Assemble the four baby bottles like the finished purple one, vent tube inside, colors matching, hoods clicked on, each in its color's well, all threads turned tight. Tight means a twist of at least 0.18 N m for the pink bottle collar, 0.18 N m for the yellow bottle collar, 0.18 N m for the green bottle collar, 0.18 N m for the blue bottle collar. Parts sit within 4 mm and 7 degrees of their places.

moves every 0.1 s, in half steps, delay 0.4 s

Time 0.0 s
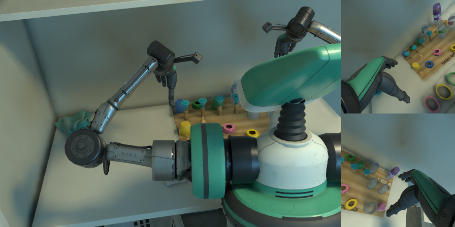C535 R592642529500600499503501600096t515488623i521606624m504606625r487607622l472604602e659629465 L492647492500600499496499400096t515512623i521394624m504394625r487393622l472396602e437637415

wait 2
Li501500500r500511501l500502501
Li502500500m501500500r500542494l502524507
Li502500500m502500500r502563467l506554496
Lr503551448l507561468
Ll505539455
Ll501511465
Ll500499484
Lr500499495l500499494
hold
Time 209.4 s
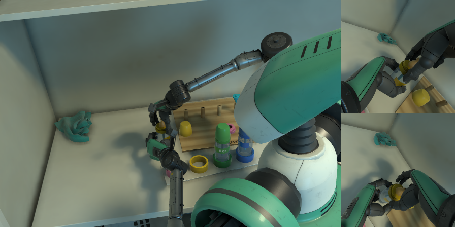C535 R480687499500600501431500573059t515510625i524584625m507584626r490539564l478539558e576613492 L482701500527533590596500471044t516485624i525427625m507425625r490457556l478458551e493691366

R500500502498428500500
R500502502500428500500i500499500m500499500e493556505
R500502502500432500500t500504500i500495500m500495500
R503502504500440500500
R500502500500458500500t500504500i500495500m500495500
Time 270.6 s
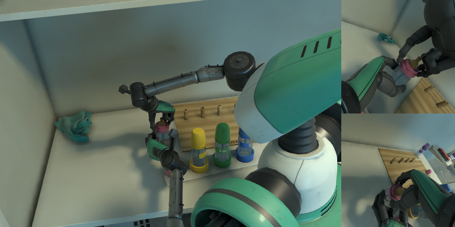C535 R479687501499600500564501576051t515512624i524576625m507579626r490543556l478541551e546621478 L481701501527533591596500472045t516483624i525424625m508423625r490457556l478458551e492690366

R498500498500404500500t500502500r500499503
R499502496500404498500i499501500l500500502e577490532
R500502498500404500500r500500502
R500502498500404500500e576502524
R500500500500404500500r500500502l501500502
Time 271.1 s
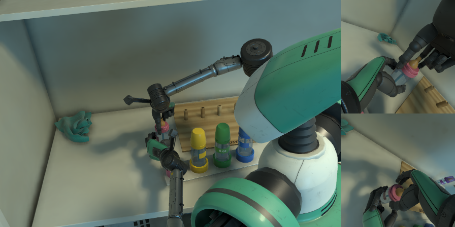C535 R479687501500600499498501600060t515509624i524583625m507584626r490541561l478540555e559615486 L481701501527533590596500472045t516483624i525424625m508423625r490457556l478458551e492690366

R502500500500406500500r500500502
R500500502498412500500r500500502e546514510
R500502502498420500500r500500502l500500501
R500502502498428500500t500505500i500495500m500495500r500499502
R501502504498438500500
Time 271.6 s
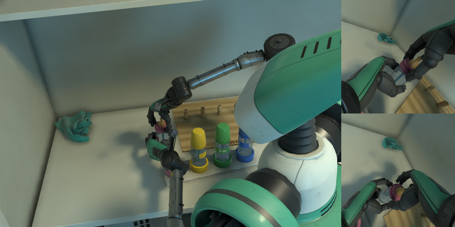C535 R479687499501600500421501561059t515510624i523584625m507584626r490541563l478540558e579615493 L481701501527533591596500472045t516483624i525424625m508423625r490457556l478458551e492691366

R501502504500458502500t500505500i500495500m500494500
R500500502500480502500t499499500i500495500m500494500
Ri500495500m500494500
Ri500495500m500499499
R498502502500506498500i500495500
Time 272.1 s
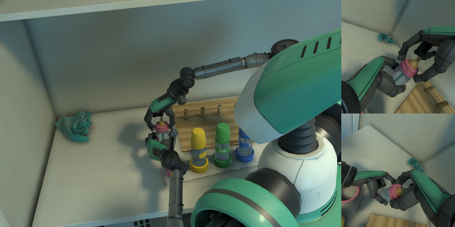C535 R479687499500600500400500499052t516513624i523580625m507580626r490540566l478540559e585620495 L481701501527533591596500472045t516483624i525424625m508423625r490457556l478458551e492691366

R498502502500518498500t500503500i500499500m500497499e500486498
R498502502500538500500t501510499i500496499m500493499r500500498l501500499
R498502502500558500500t501517498i499493499m499490498r500500497l501500497
R498502502500574500500t501518497i499492498m499490497r500500497
R498502502498584500500t501518497i499491498m499489497r500500497e477490495
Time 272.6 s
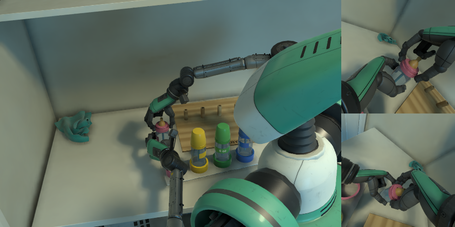C535 R479687499500600500400500498049t515511625i524574626m507577625r490540566l478540559e585622495 L481701501527533591596500472045t516483624i525424625m508423625r490457556l478458551e492691366

R498500502498592502500i499490498m500488497r500500497l500500498
R499500504500596500500r500500497l500500498
R497500504500598500500r500500497l500501498e429490481
R497500504500598500500
R499500504500598500500i499492499r500501497l500501498
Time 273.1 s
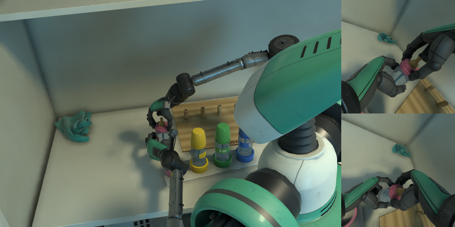C535 R479687500500600499417501556045t515514624i524574625m506576625r490540563l479540556e583616494 L481701501527533591596500472045t516483624i525424625m508423625r490457556l478458551e492691366

R500500502500598500500e419508466
R500500502500598500500e416506459
R500500502498598498500t501519498m500490498r500501499l500501498
R500500502498592498500e429520455
R502500500498574500500
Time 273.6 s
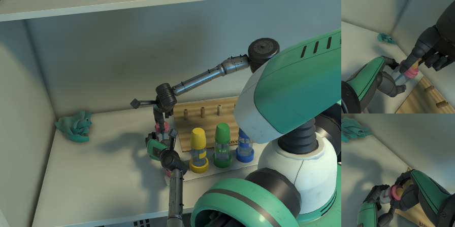C535 R479687501499600500491500600045t515513624i524573625m506575625r490540558l479541553e566616489 L481701501527533590596500472045t516483624i525424625m508423625r490457556l478458551e492691366

R502500500498552500500r499501499
R500500500498526498500
hold
hold
R500500500500502500500t502516498i499493499m499491498r500501499
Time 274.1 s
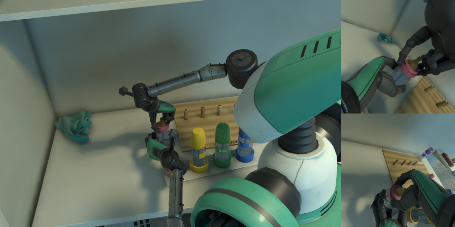C535 R479687501499600500563500577046t514513624i524573625m507575626r490541557l478542551e548620479 L481701501527533590596500472045t516483624i525424625m508423625r490457556l478458551e492690366

R500500500500504500500t501507499i500497499m500496499r500501500 Lt503457485m497523492
Rt500499500i500501500m500501500r500499500
R498500500500498500500i500501500r500499500
R498500500500486500500t500498500i500502500m500502500
R498500500500470500500t500498500i500502500m500502500
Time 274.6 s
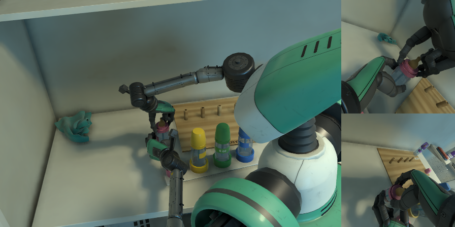C535 R479687501500600500569500572046t514513625i524573626m506575626r490542556l478542551e545621477 L481701501527533590596500472045t516483624i525424625m508423625r490457556l478458551e492690366

R498502500500448500500t500496500i500505500m500505500r500500501
R498502500500428500500t500496500i500508500m500507500r500499504l500499501e553470533
R498500500498414500500t500499500m500505500r500499503l501498505
R498498498498406500500m500502499r500499506l500498504
R497500496500402500500t501502500l501499506e577482536
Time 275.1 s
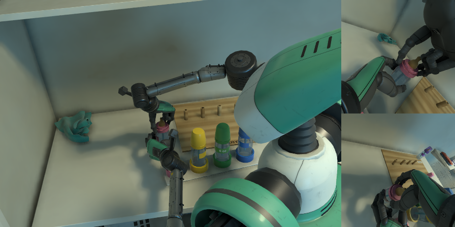C535 R479687501500600500558500582052t514511624i524576626m507579626r490542556l478542551e547621479 L481701501527533591596501472045t517483624i525424625m507423625r490457556l478458551e492690366

R497502496500402500500r500499503
R500500498500404500500r500500502l501500504
R500502498500404500500r500500502l500500502e578502524
R500500500500402500500r500500502
R500500500500404500500r500500502
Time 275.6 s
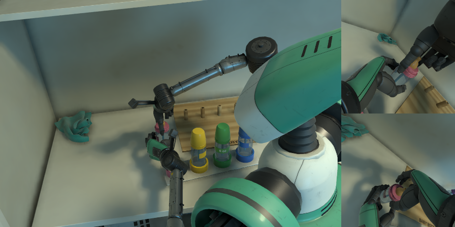C535 R479687500500600500478500598059t515509624i524583626m507584625r490540563l479539557e564614488 L481701501527533591596501472045t517483624i525424625m507423625r490457556l478458551e492690366

R502500502498412500500 Lt502457484
R502502502498420500500
R500500502498424500500
R501502504500426500500
R501502504500426500500t500502500i499498500m500498500e492560503
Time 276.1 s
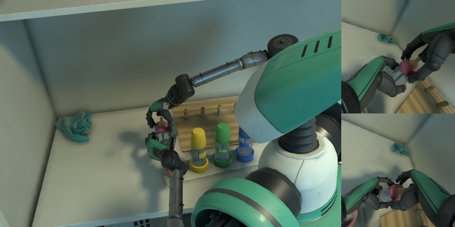C535 R479687499501600500410501545059t515510624i524584626m507584625r490540566l479539559e582616494 L481701501527533591596501472045t517483624i525424625m507423625r490457556l478458551e492690366

R500502502500432500500t500505500i499495500m500495500
R502504502498440500500
R500500502500462500500t500504500i500495500m500495500
R498500500500484500500t500504500i500495500m500495500
Rt499499500i500495500m500495500
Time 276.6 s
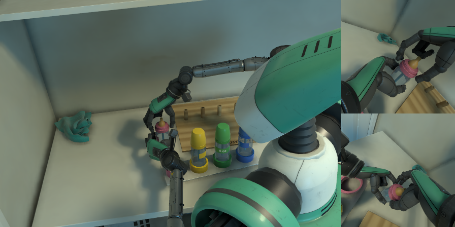C535 R479687499501600500403501477057t515511624i524583626m507583625r490540566l479540559e585625495 L481701501526533591596501472045t517483624i525424625m507423625r490457556l478458551e492690366

R500502502t499499500i500495500m500501500
R500502502500512500500t499503500i500499500m500499500
R498502502500526500500t500512499i500496499m500495499r500501498l500500499
R499500504500546500500t501520497i499492498m499490498r500500497l500500497
R496500503500568500500t502523496i499490498m499489497r500500497l501500497 Lt501457484
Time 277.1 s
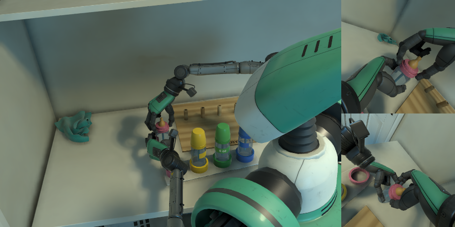C535 R480687499500600500410500455048t516513625i523575626m507577625r490540566l479540559e581630495 L481701501526533591596501472045t517483624i525424625m507423625r490457556l478458551e492690366

R496500503500580500500t502523496i499488498m499488497r500500497
R496500503500582500500m500487497r500500497l501501498
R497500504500582500500r500500497l500500498
R497500504500586502500m500488497r500500497l500500498
R497500504500592502500r500500497l500500498
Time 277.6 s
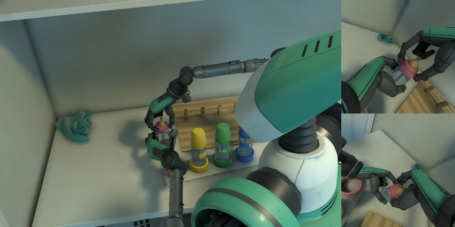C535 R479687499501600500400501494045t515516624i524574625m506577625r490540563l479540557e585627495 L481701501527533591596501472045t517483624i525424625m507423625r490457556l478458551e492690366

R497500504500598502500e442490490
R497498504500602500500r500501498l500501498
R497498506500602500500
R499498506500602500500e420500472
R501498506500602500500t502523495i498489498r500501499l500501499
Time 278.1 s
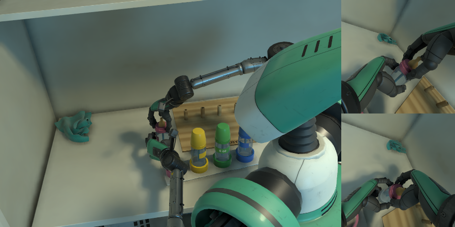C535 R479687500500600499426501567045t516515625i524574625m507576625r490540559l479540554e582622495 L481701501527533591596500472045t516483624i525424625m507423625r490457556l478458551e492690366

R501498504500598500500
R502498502500580500500t506524496r499501499l500501499e435510466
R502498502500560500500t510524496i498491498r499501499
R503498504500534500500t513524496
Rt515524495m498487496r500501499
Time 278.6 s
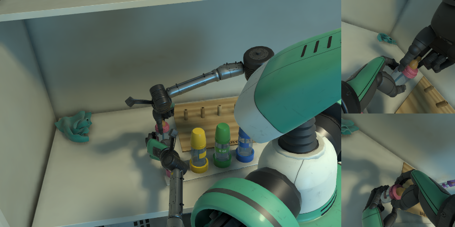C535 R479687501500600499510501600045t511515624i524573625m507576626r490541557l478541552e562622489 L482701501527533590596500471045t516483624i525424625m507423625r490457556l478458551e492690366

hold
Rt517525495
R502498502t512517498i498494499m499491498
Rt503505500i499498500m500497500 Lt505458485m498524491
Rt498500500i500501500m500501500
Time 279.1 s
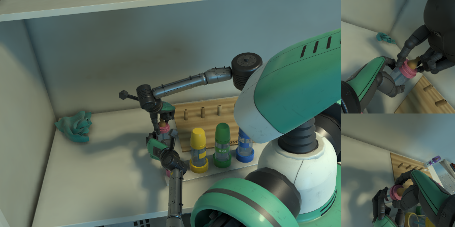C535 R479687501499600500543501590044t508515624i524571625m507577626r490542556l478542551e552624483 L482701501528533590595500470043t514482624i525425625m507423625r490457556l478458551e492690366

Rt498499500i500501500m500502500
R500498502t499500500i500502500m500503500
Rt500500499i500503500m500503500
Rt502497500i500508500m500506500r500499502l500499501
Rt505496500i500510500m499505500r500499504l500498504
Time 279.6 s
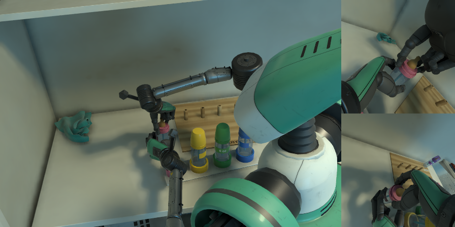C535 R479687501499600500544500590048t509511624i525572626m507577626r490543556l478542551e552624483 L482701501528533590596500470043t515482624i525425625m507423625r490457556l478458551e492690366

R500490502t506497501i499508500r500499503l500499503
R500468500i499506500m499503500r500499506l501499505
R502452500t502500500r500500504
R506452501t501501500r500500504l500500503 Lt505457485
R523466505500498498500r500500502l500500502
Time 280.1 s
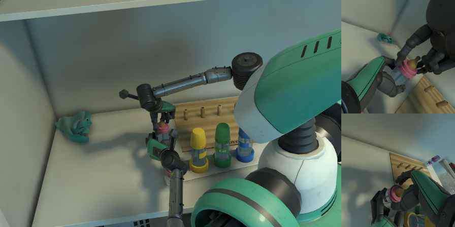C535 R479687501499600500544501590060t511507624i525582626m507584626r490542558l478541553e552624483 L482701501527533590596501471043t515482624i525425625m507423625r490457556l478458551e492690366

R550484512500496498500r500500502
R577498516500494500500e578488538
R597506519500494500500r500500502e596488540
R608510520500494500500r500499501l501499501 Lm499522493
R608512520500492500500r500499501
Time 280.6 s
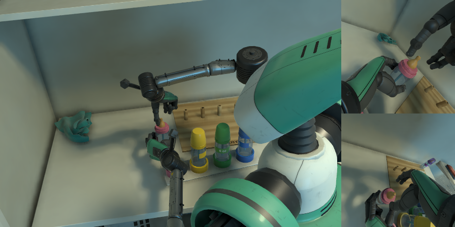C535 R483676502500600500543500590064t514507624i524586626m506586626r490541564l478540558e555620485 L481701501527533591596501472043t516483624i525426625m507424625r490457556l478458551e492690366

R608514520498492498500
R610514520498492498500
R610514520500494498500
R608514520500494498500e614514489
R608516520500492498500e618514478
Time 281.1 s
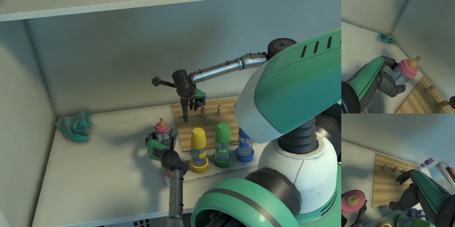C535 R509678507499600500537500593064t514507624i524586626m506586626r490540566l479539559e581619494 L481702501527533591596501472043t516483624i525426625m508424625r490457556l478458551e492691366

R608516520500492498500
R608518520500494498500
R608518520500494498500
R608518520500494498500
R608518520500492500500
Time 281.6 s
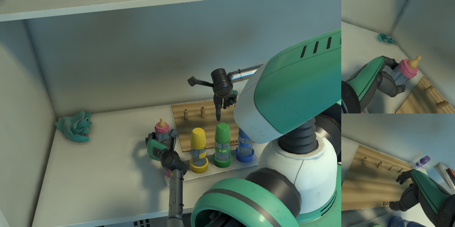C535 R539682512499600500531500595064t514507624i524586626m506586626r490540566l479539559e613623493 L481702501527533591596501472043t516483624i525426625m508424625r490457556l478458551e492691366

R610518520500492500500
R610520520500494498500
R608520522500494498500
R608522520500494500500
R606522520500494500500e548514403
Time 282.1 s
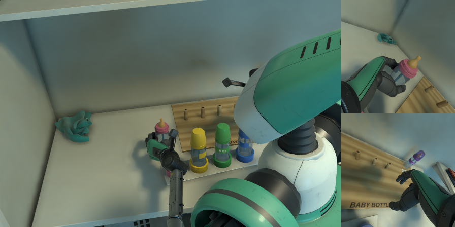C535 R568687517499600500524500597064t514507624i524586626m506586626r490540566l479539559e643633476 L481702501527533591596501472043t516483624i525426625m508424625r490457556l478458551e492691366

R601522519500492498500e533514411
R587524517e521504433
R562522512500496500500e514502452 Lt505457484
R535516507e506500473
R515508504
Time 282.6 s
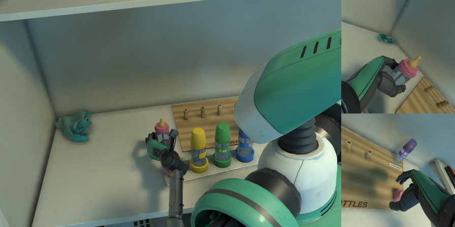C535 R597692522499600499518501598064t514507624i524586626m506586626r490540566l479539559e661639449 L481702501527533590596501472043t516483624i525426625m508424625r490457556l478458551e492691366

hold
hold
hold
hold
R498510500
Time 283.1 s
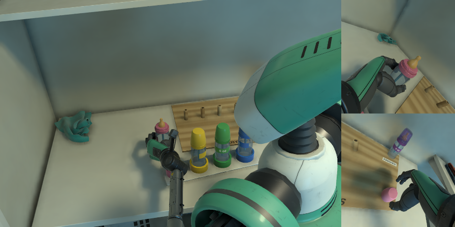C535 R609696524499600499515501599064t514507624i524586626m506586626r490540566l479539559e664639438 L481702501526533591596501472043t516483624i525426625m508424625r490457556l478458551e492691366

R498522500502500498500
R498534500
R498542500t501502500i500498500m500497500
R498542502t501505500i500496500m500495500
R500538502m500495500
R498522500t500504500i500496500m500495500
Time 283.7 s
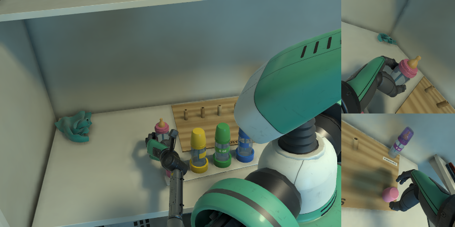C535 R609699524500600500515500599064t514507624i524586626m506586626r490540566l479539559e664639438 L481702501526533591596501472043t516483624i525426625m508424625r490457556l478458551e492691366

R498508500t500504500i500495500m500494500
Rt500504500i500495500m500494500
Rt500504500i500495500m500494500
Rt500504500i500494500m500494500
Rt500499500i500494500m500499500
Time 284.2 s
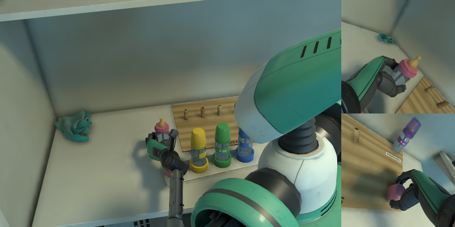C535 R608708524500600500515500599053t515512624i524581626m506580626r490540566l479539559e664639440 L481702501526533591596501472043t516483624i525426625m508424625r490457556l478458551e492691366

Ri500494500m500500499
Ri500494500
R498498500t500502500i500499500m500498500e500506498
R494484499500498500500t500511499i500497499m500495499r500500499l500500499e497508496
R482470498500494500500t501520497i499493498m500491498r500500497l500500497
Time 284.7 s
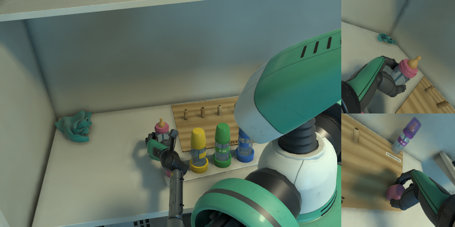C535 R608708524500600500515500599044t515514625i524572626m506574626r490540566l479539559e664639440 L481702501526533591596501472043t516483624i525426625m508424625r490457556l478458551e492691366

R455462494500488500500t502524495i499489497m500489496l501500497
R428460487500482500500t502522496r500500497
R409460484498478500500t502522495i498487497m499487496r500500497l501501498
R399460483498476500500m499488497l500500498e481498555 Lt506456484
R395460482500474500500r500500497l500500498e478496561
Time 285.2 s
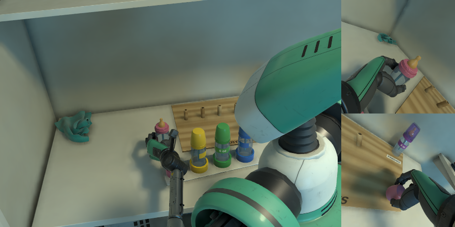C535 R606703524500600500512500599040t515516624i524570626m506573625r490540564l479539557e664640440 L481702501526533591596501472043t516483624i525426625m508424625r490457556l478458551e492690366

R392460480500474500500i499489497r500500497l500500498e469494569
R392462480500474500500e463488573
R393462482500474500500t501522496m500490497r500501497l500501498e457488574
R394466480500472500500
R393464482500472500500
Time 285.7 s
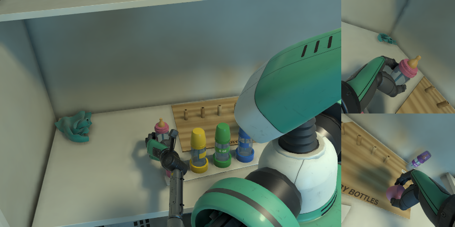C535 R581693519500600500491500600037t516517624i523569625m506571625r490540560l479539554e660638452 L481702501526533591596501472043t517483624i525426625m508424625r490457556l478458551e492690366

R393464482498474500500
R392464480498474502500r499501499l500501499
R392466480500474502500
R392468480500472502500
R392468480500472500500t501522495r500502499
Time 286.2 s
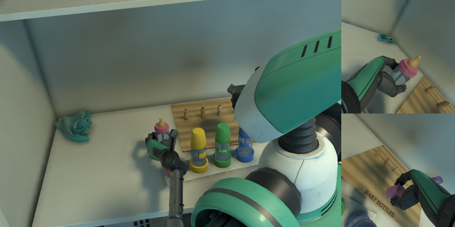C535 R552683513501600500466500594037t516517624i524569625m506571625r490541557l479540552e647634472 L481702501526533591596501472043t517483624i525426625m508424625r490457556l478458551e492690366

R392468480500472500500
R393470482500474502500e412466534
R391472482500474502500e410464524
R390472480500472502500
R392474480500472500500
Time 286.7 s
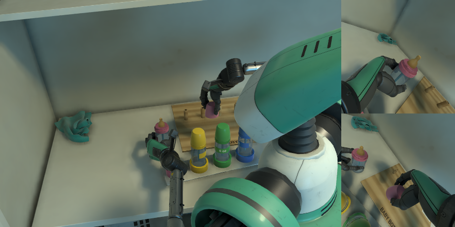C535 R523674508501600500444500583037t515517624i524569625m506571625r490542556l478541551e626625488 L481702501526533591596501472043t517483624i525426625m508424625r490457556l478458551e492690366

R395480482500474500500
R401486483500476502500
R424498488500482502500
R453508494500488502500e461494497
R478508499502494502500e486496498 Lt504456484
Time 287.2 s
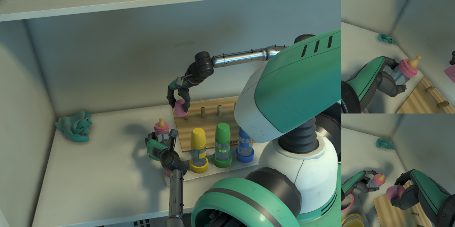C535 R494667502501600500425501566037t515517624i524569625m506571625r490543556l478541551e601617495 L481702501526533591596501472043t517483624i525426625m508424625r490457556l478458551e492690366

hold
hold
hold
hold
R498512498506500501500
